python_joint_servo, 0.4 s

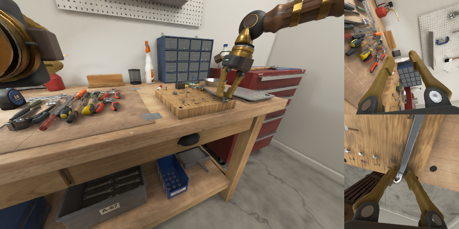R joints 112 66 61 94 110 73 29, 472 -375 54, 3 24 -97, -12 -96 -24, 21. L joints 115 13 50 134 14 111 44, 481 80 183, 100 5 0, 0 0 100, 36. Torso joints 381. Camera 173 -37 172, 82 -36 -44, -40 -92 1
right.servo_j([1.952, 1.156, 1.064, 1.645, 1.923, 1.269, 0.512])
right.gripper.move(0.021)
left.servo_j([2.004, 0.219, 0.881, 2.331, 0.237, 1.935, 0.761])
left.gripper.move(0.036)
torso.move(0.381)

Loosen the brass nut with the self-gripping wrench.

right.servo_j([1.979, 1.066, 1.030, 1.702, 1.735, 1.354, 0.691])
right.gripper.move(0.026)
left.servo_j([2.001, 0.217, 0.879, 2.331, 0.235, 1.936, 0.762])
torso.move(0.382)
